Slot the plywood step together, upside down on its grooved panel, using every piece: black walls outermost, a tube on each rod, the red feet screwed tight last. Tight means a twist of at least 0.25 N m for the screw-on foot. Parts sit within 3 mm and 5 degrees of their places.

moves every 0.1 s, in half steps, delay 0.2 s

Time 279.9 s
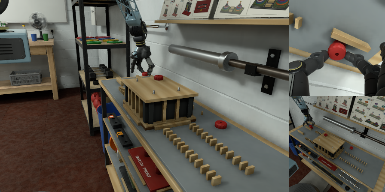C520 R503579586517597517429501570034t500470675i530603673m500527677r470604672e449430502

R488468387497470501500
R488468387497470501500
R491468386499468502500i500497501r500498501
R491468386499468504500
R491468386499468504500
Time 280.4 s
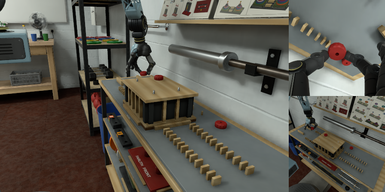C520 R500571557512597520412501548034t500470675i530599674m500527677r470602674e457412480

R490468388497470501500i500497501r500499500
R489470391497470501500e521466397
R486472399499470502500r500498500e518470398
R482472404499472502500r500497501e522478393
R479472407498472499500r500496502e525484386
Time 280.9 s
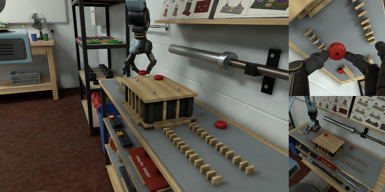C520 R498563528506597522403501522034t500470675i530595676m500527677r470599674e463400454

R477472411498472499500e527492378
R477474413498474499500e531500373
R487476408497474501500e532506367
R491480403499474502500
R492486410499476502500
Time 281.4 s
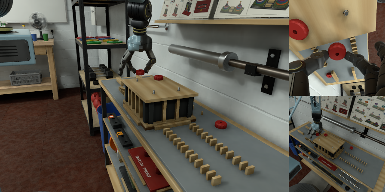C520 R495557504500597523400501498034t500470675i530594676m500527677r470595676e463392432

R492498433499482502500
R491512461499486502500
R495512485
hold
Rt500517495m500475491r500499500
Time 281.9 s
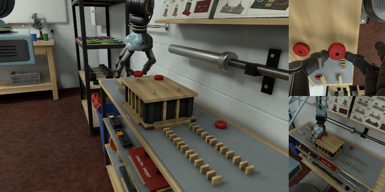C520 R493555484495597523402500479034t500470675i530594676m500527677r470595676e463391411

R497500503t500511497i500498501m500483495r500498501
Rt500508498m500488497
R497500501i500499500r500499500
R497502503m500487496
Ri500501500r500501499
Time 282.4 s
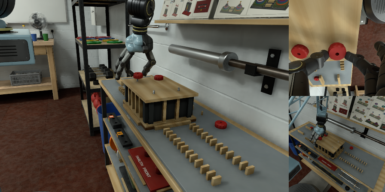C520 R493556483495597523402500478035t500470675i530593677m500528677r470594677e464391410

hold
hold
R493502512492500499500
R490506522485500499500
R490510522485500499500t500509498i500501500m500485496
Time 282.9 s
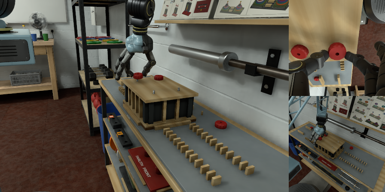C520 R493556483495597523402500478035t500470675i530594677m500528678r470594676e464392411

R493512508t500508498m500487496
R496514499
R498516499
Ri500500499
hold
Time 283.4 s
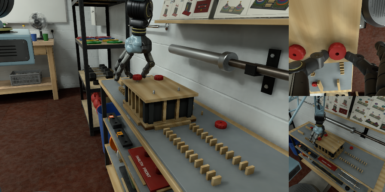C520 R492559486495599515402498478035t500469675i530595677m500528678r470594676e464392420

Rt500511497m500484495
Rt500509498m500487497
Rt500507498m500489497
Rt500502499m500496499
Rt500499500m500501500
hold
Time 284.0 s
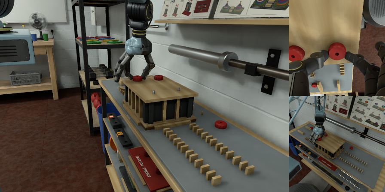C520 R492560486495599515402498478035t500469676i530595676m500528677r470594676e465392421

Rt500499500m500501500
Rt500499500
R497500501500500500500t500497500m500503500
Rt500492500i500510495m500507500r500510495
Ri500519489m500508500r500517491
Rt500495500i500520488m500505500r500517491
Ri500518488r500516490
Ri500512491r500514490
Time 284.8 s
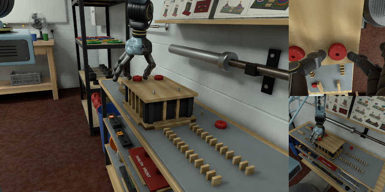C520 R492560486495599515402498478052t500461676i530607669m500536678r470606671e465393421

Ri500508494r500511491
R495498502r500507494
R495494502i500503498
R495482507500502500500r500502498
R498470518500508500500
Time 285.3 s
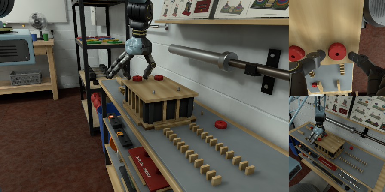C520 R492560486495599515402498478053t500461676i530624658m500537678r470623658e465393421

R498480546500522500500r500501499
R496498575500536500500e517518540
R498512599501544498500e526532558
R500516606501546498500e530540558
R503518610501546498500e535550555
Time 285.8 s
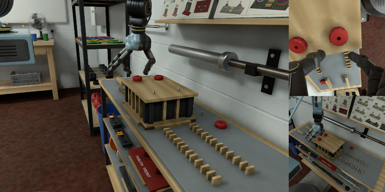C520 R492557494496599516400498493053t500460676i530624658m500537678r470624657e462391427

R506520613499546497500e540554555
R508522613499546497500e532552563
R509522610501544498500
R507524609501542498500
R508526612501540496500
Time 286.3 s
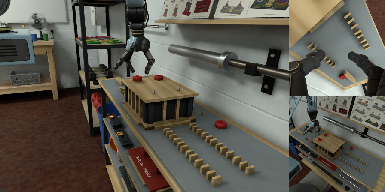C520 R494562524504599515407498537053t500460676i530624658m500537678r470624657e465399448

R510528612501540496500
R510528612501540496500
R511528610501538496500
R510528612501538498500
R513530611501538498500
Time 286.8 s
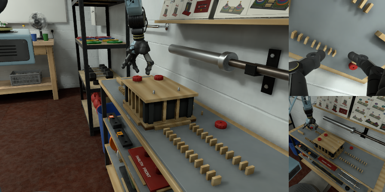C520 R498569553511599513426499568053t500460676i530624658m500537678r470624657e460409474

R513530611501536498500
R513532605499534496500
R512530600501532496500
R512526585501528498500
R512518562503520499500
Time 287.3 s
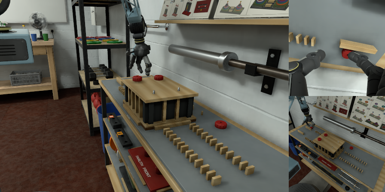C520 R501577581515599508452501588053t500460676i530624658m500537678r470624657e455427496

R511512534503512499500
R512504509
hold
hold
hold
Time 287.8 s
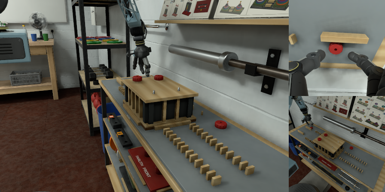C520 R503581592517598506464500593053t500460676i530624658m500537678r470624657e453441505

R494498504
R494502504
R498514506
R502530505
R507536505498500499500
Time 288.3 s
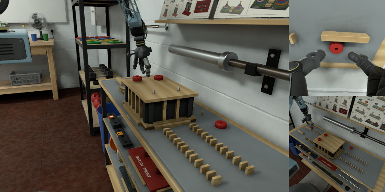C520 R503581592517598506464500593053t500460676i530624658m500537678r470624657e453440505

R508536501
R506530500
R501526503501500498500
R499514504
hold
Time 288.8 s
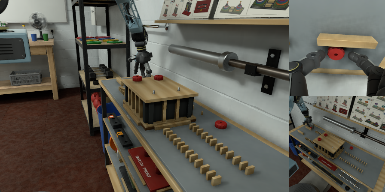C520 R504590593517598505464501593053t500460676i530624658m500537678r470624657e454448507

hold
Rt500502500m500499500
Rt500505500m500495500
R498498499t500509500m500492500
Rt500503500m500499500
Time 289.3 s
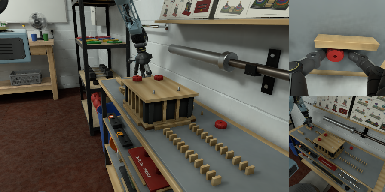C520 R504592593518598506464501593052t500461676i530624658m500537678r470624657e454449508

Rt500506499i500499501m500492499r500498502
Rt500501500i500501499m500499500r500501500
Rt500504500m500496500
Rt500506499i500500499m500493499r500499501
Rt500513496i500497503m500480494r500493506
Rt500520493i500493506m500469488
R498494499i500492506r500492506
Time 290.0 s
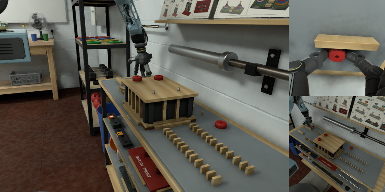C520 R504592593518598506464501593039t500468676i530623659m500530678r470625657e454449508

R494476498t500521493i500491507m500469488r500492506
R491456490i500493505r500492506
R490438462i500493505r500492505
R491434433t500520494i500496503r500492505
R492436410i500496502r500492505
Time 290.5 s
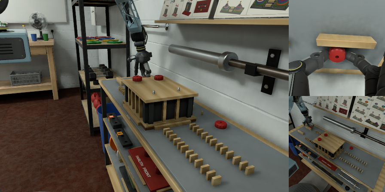C520 R503588593518598506464501593036t500470675i530612668m500529677r470613666e453446507

R495440398i500499500r500492505
R499446391r500492505
R500450389
R501454387
R503458388
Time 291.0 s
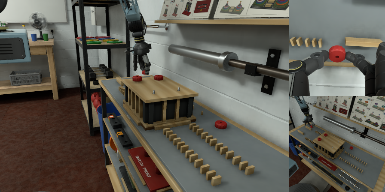C520 R502573571518598506463501593035t500470675i530602674m500529677r470601674e453421494

R503460386
R503464386
R504466384
R504470384
R504472384
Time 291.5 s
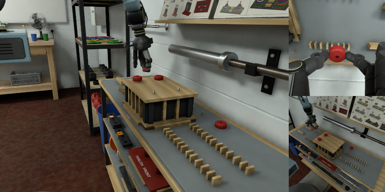C520 R503562542518598506464501593035t500470675i530602674m500529677r470598675e452403477

R504476384
R504478384
R503480386
R501480387
R499484387
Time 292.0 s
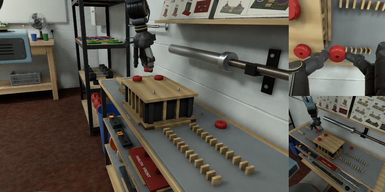C520 R505556512518598506464500593035t500470675i530602674m500529677r470598676e450391459

R496486388
R494486387
R494488389
R497492386
R503498382
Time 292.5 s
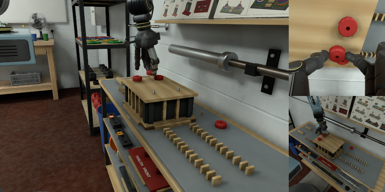C520 R507553482517598507463500593035t500470675i530602674m500529677r470598676e446382443

R505502382499500502500
R503504388
R502506401
R498516431
R498522459
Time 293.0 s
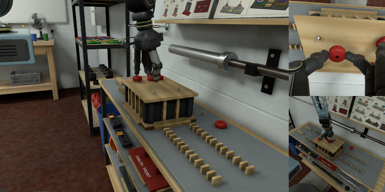C520 R508552452517598507463500593035t500470675i530602674m500529677r470598676e447378423

R495518483
R497506497
hold
hold
hold
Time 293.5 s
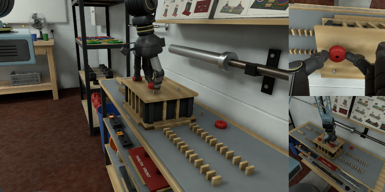C520 R508556441517598507463500593035t500470675i530602674m500529677r470598676e449380418

hold
R496506499
R495512496
R495516496
R496516501
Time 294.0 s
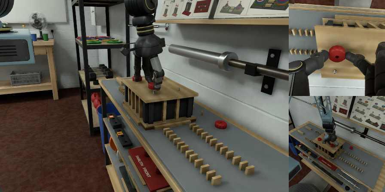C520 R508556441517598506464500593035t500470675i530602674m500529677r470598676e450380419

R495516502
R495514502
R495510502
hold
hold
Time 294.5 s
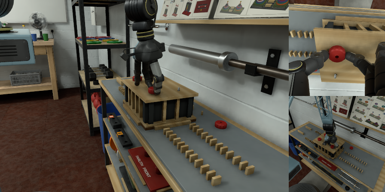C520 R508560440517598506464500593035t500470675i530602674m500529677r470598676e453382421

R495502502500500500500t500515496i500505497m500476492
Rt500505499i500502499m500492498
Rt500499500i500501500m500500501
Ri500499500m500501500
Rt500499500
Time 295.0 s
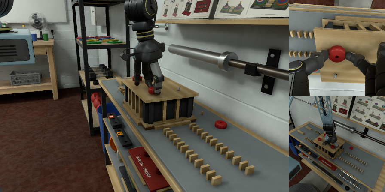C520 R508560440517598507464500593037t500469675i530603674m500529677r470598676e453382421

Rm500501500
Rt500497500i500505497m500503500r500505497
Rt500492500i500511493m500507500r500512493
R497500503t500491500i500515490m500507500r500515491
Rt500494500i500515490m500504500r500515490
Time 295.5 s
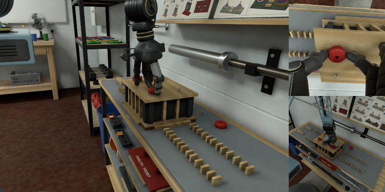C520 R508560440517598507464500593043t500466676i530604673m500532678r470600674e453382421

Rt500498500i500512490r500512491
Ri500508493r500510492
Rr500508493
hold
R496496501i500505496r500503497
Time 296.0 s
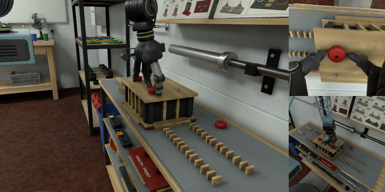C520 R508560440517598507464500593054t500460676i530619662m500537678r470620661e453382421

R496480501500504500500
R501464498499512502500i500505496
R515460488497538509500
R529470479496564518500
R543484471498582523500
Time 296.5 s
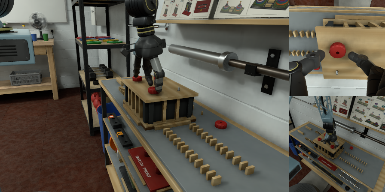C520 R509556440516599506470500595054t500460676i530624657m500537678r470624657e450380419

R548496467502588524500i500502498
R554508464504592523500
R557520466507592522500
R561532467511590521500
R565542468517590519500
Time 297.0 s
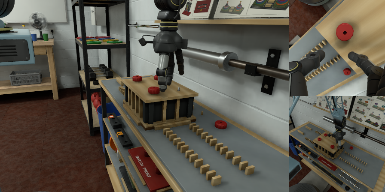C520 R521554431498600501543500590054t500460676i530623659m500537678r470624657e456384413

R570550472519590513500
R574556478520590509500
R580562485523590506500
R584564490525590503500
R586564497524588498500
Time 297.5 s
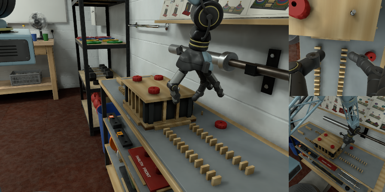C520 R539567425492597521595501531054t500460676i530623659m500537678r470624657e472400401

R586560508522582493500
R585554518519574490500
R579546522517566489500
R562534523512552490500
R544522518507538492500
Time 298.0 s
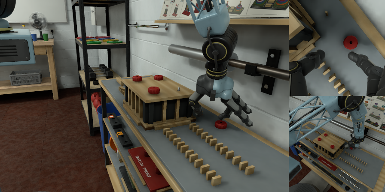C520 R562582426515591538592502460054t500460676i530623659m500537678r470624657e483418388

R523510513505520493500
hold
R497496501
hold
hold
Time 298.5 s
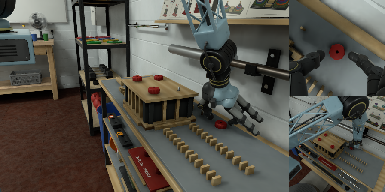C520 R571587428527589538580501440054t500460676i530623659m500537678r470624657e487426383

R497498503
R497496503
R496496505
hold
hold
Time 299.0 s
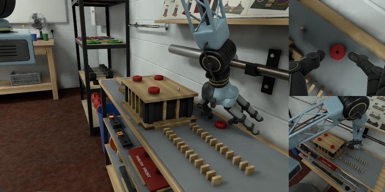C520 R571587429527589538580500440054t500460676i530623659m500537678r470624657e487426382

hold
R500506500
R502516501499502497500
R505524504
R505522508
R502512507
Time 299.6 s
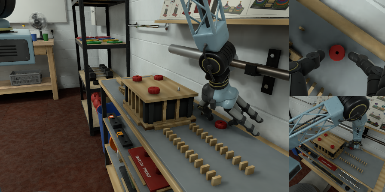C520 R572589429528589537580500440054t500460676i530623659m500537678r470624657e487427382

R499502504
hold
Rt500503500i500502498m500497500
Rt500506500m500493500
Rt500510500m500490500
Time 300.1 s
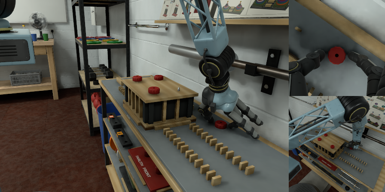C520 R572592430528588537580499440054t500460675i530623659m500537678r470624657e489430383

Rt500502500m500497500
Rt500509498i500500499m500488497r500496504
Rt500515496i500497503m500477492r500493506
Rt500521493i500494505m500470488r500493506
Ri500493505r500492506
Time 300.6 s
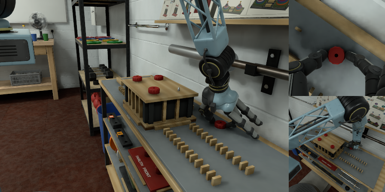C520 R572592430528588537580500440039t500466675i530620661m500529677r470623658e489430383

R494490498t500522493i500492506m500472489r500492506
R490474492i500493505m500472490r500492506
R480454484t500521494i500493505r500492505
R464436481i500495503r500492505
R447424481m500471489r500492505
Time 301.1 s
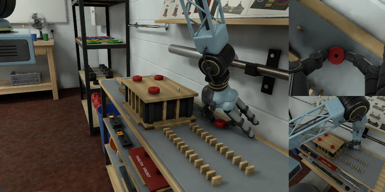C520 R571589429529588537580499440037t500468675i530610669m500527677r470611668e488429382

R439416482r500492505
R433416491i500497502
R432418501
R429422519501498503500
R429430538
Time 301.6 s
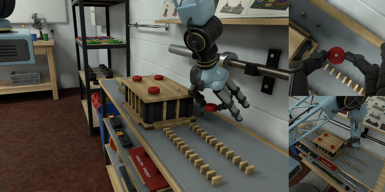C520 R558570425529588536580499439036t500468675i530605672m500528677r470600674e475411378

R429442559i500501499
R433456573
R438470582
R445482582i500498501
R458494570
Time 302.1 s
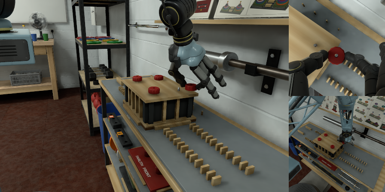C520 R541555437528589537580499440036t500468675i530604672m500528677r470599675e462394382

R471510545i500496502
R485516524
R492510510
Ri500497501
hold
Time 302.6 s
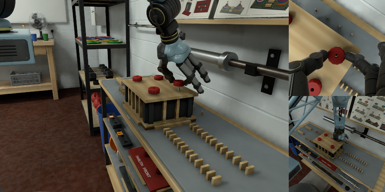C520 R534556449528589537580500440036t500468675i530600674m500528677r470599675e462393387

hold
R497498501i500497501
hold
R498498499
hold
hold
